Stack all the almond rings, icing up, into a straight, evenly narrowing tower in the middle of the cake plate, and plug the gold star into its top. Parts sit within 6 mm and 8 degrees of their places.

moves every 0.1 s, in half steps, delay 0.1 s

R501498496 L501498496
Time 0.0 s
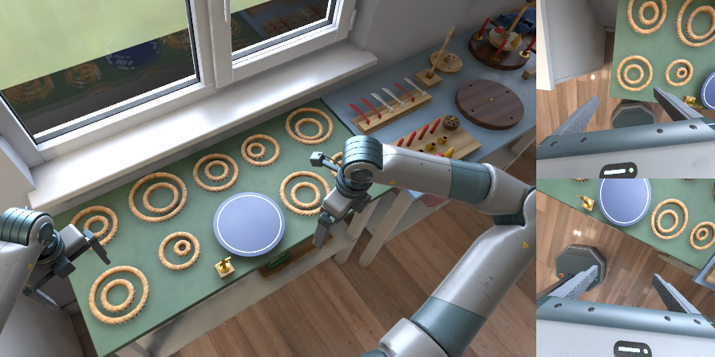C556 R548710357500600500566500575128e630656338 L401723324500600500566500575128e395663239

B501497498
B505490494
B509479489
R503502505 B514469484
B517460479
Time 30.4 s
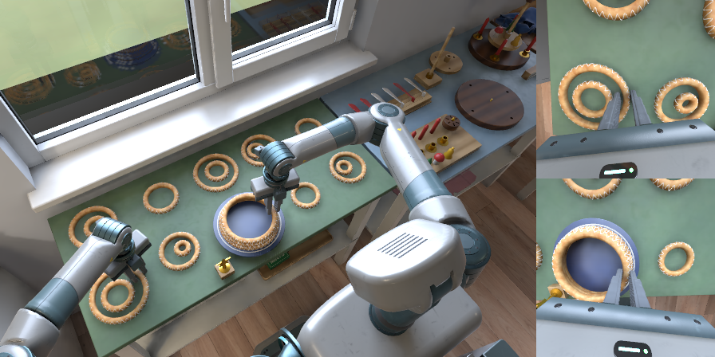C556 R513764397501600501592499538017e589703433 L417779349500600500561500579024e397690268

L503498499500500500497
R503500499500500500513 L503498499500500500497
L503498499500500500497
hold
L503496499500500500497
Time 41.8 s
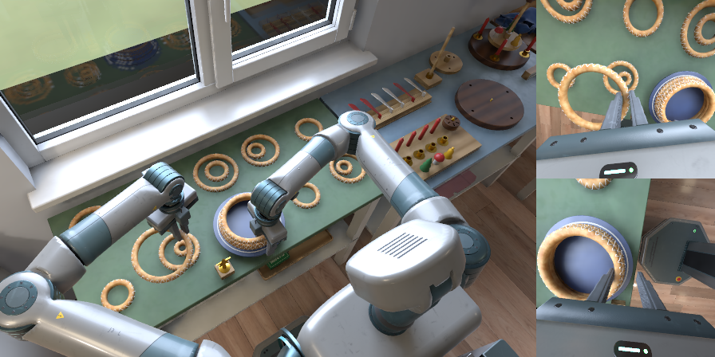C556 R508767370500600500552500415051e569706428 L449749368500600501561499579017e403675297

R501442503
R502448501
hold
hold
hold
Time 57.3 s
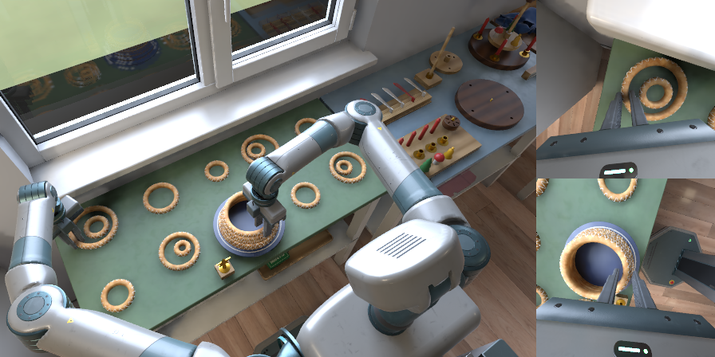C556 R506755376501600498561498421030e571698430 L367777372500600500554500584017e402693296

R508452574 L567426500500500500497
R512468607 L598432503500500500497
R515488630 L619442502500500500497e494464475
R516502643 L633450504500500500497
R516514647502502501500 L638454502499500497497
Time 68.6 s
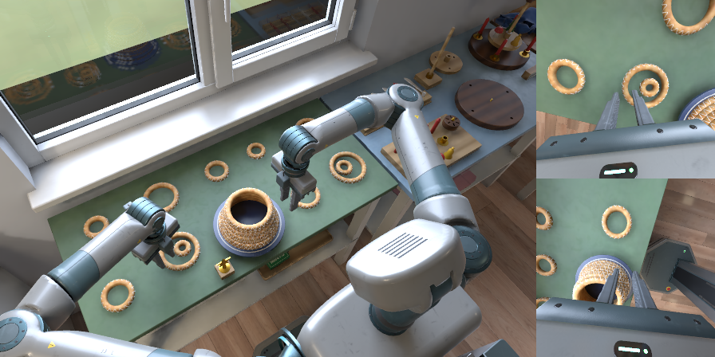C556 R526745393500600499561499421031e599688436 L437769357500600500554500584030e399685282

R612530578
R613532576
R612532578502500501500
R613532576e642506462
R612532578
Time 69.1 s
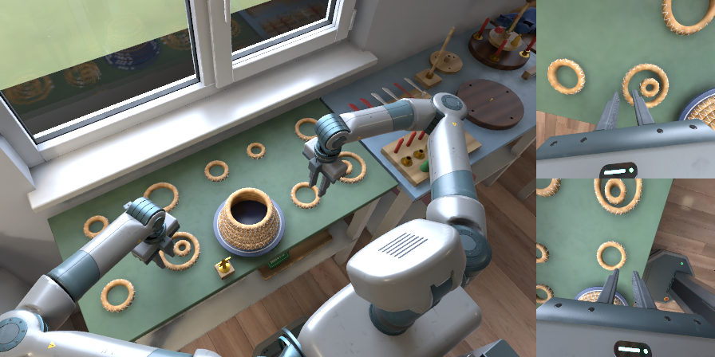C556 R549751409500600499561499421031e630693433 L437769357500600500554500584030e399685282

R610530577
R610530577
R612532578
R611532575
R608538573503500499500
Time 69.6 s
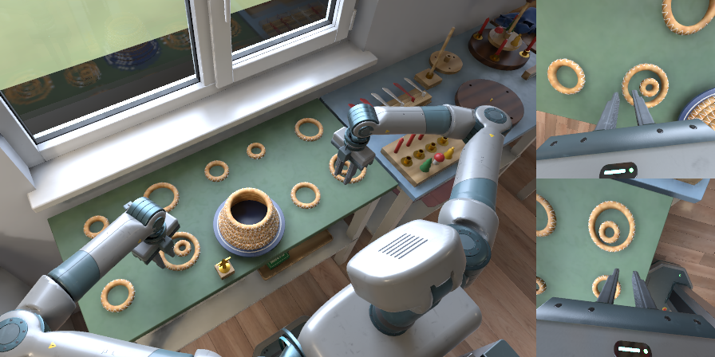C556 R571758426500600499561500421031e656694423 L437769357500600500554500584030e399686282

R597542567
R570546547
R541542528
R519528512
R505514503
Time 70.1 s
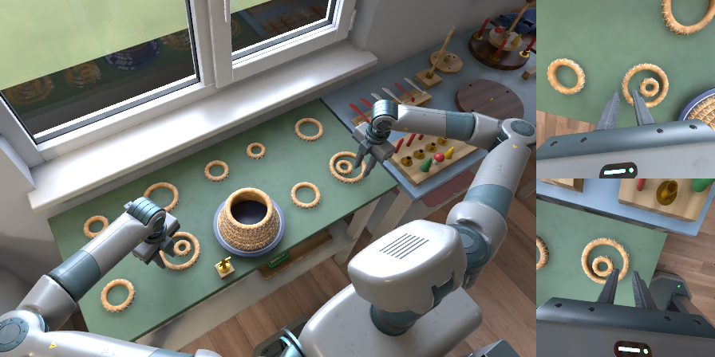C556 R588767438500600500561500421031e670695414 L437769357499600500554500584030e399686282

hold
hold
hold
R499510497500500500497
R499524497500500500497
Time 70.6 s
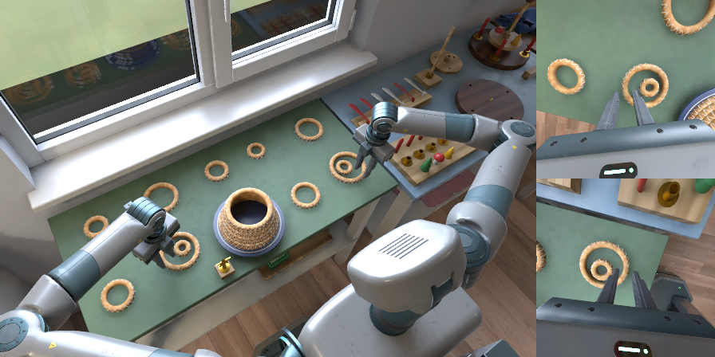C556 R589769439500600500561500421031e671695414 L437769357500600500554500584030e399686282

R499538497500500500497e492506505
R499544497
R501540498
R501530498
R501518498
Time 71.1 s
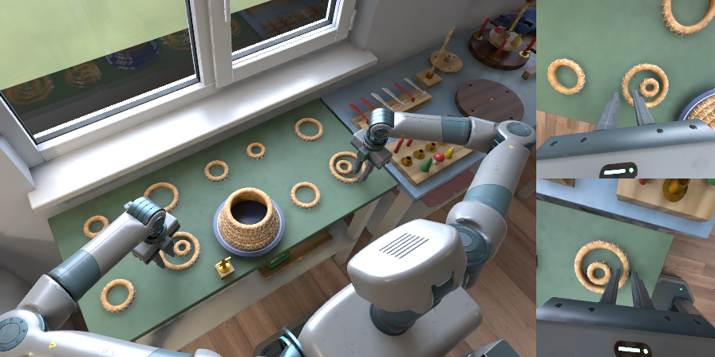C556 R589776439500600500561500421025e670697414 L437769357500600500554500584030e399685282

R501510498
R501504498500500500497
hold
hold
R499498497500500500497
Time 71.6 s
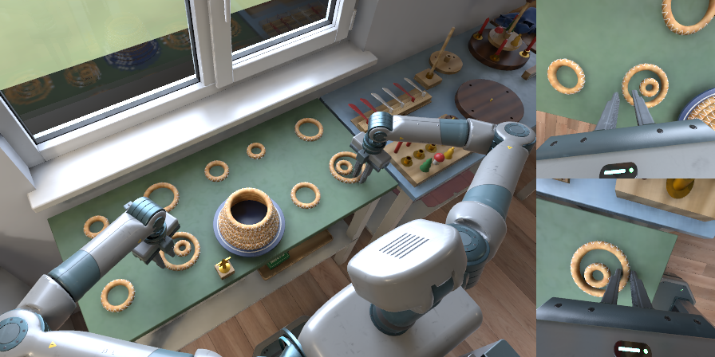C556 R589779439500600500561500421022e670698414 L437769357500600500554500584030e399685282

hold
R498498499500500500497
hold
R501498498500500500497
R501498498
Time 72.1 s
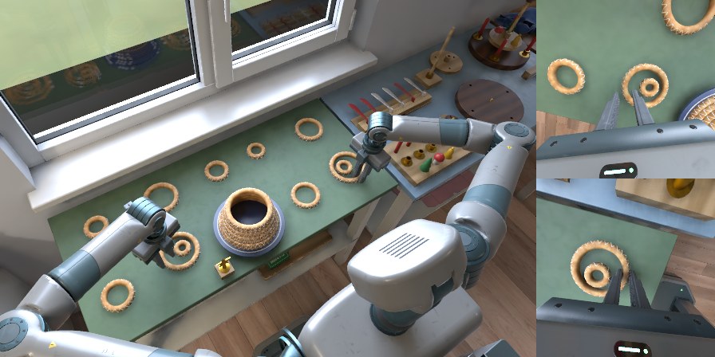C556 R589779439500600500561500421017e669698414 L437769357500600500554500584030e399685282

R501490498502500501497
R501474498502500501497
R491452492500500500497
R477432481500500500497
R451422464500500500497
R429422448500500500497
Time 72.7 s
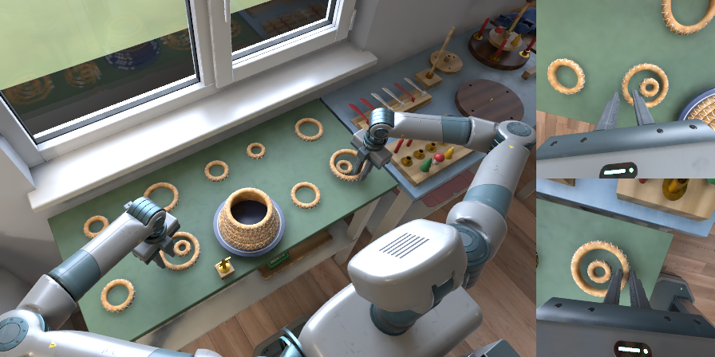C556 R588773438500600500561500421017e669696414 L437769357499600500554500584030e399685282

R410428433500500500497
R401432428500500500497e414490554
R398436426500500500497e395486557
R398438426500500500497
R397440423500500500497
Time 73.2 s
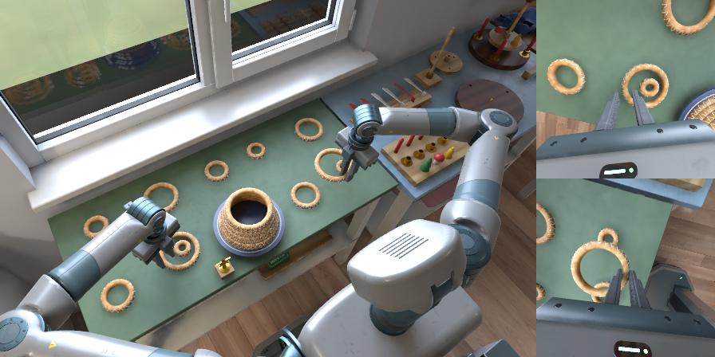C556 R570759426500600500561500421017e656694423 L437769357499600500554500584030e399686282

R397442423500500500497
R395444424500500500497
R393448423499500502497e359474536
R392452420499500502497
R392458420499500502497
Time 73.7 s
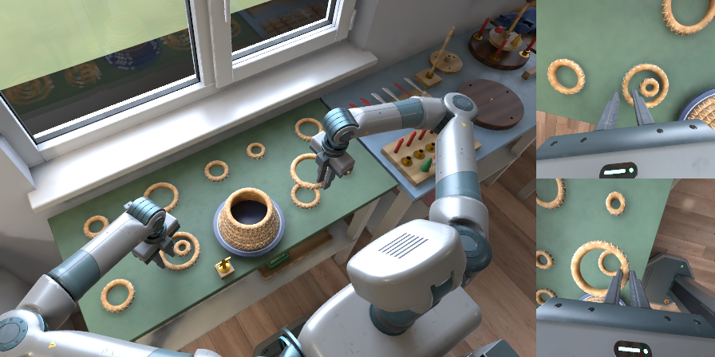C556 R549747410500600501561500421017e630691433 L437769357500600500554500584030e399685282

R391466419500500500497
R389472418500500500497
R389478418500500500497
R389488418499500502497e350486486 Le502502501
R391496419499500502497
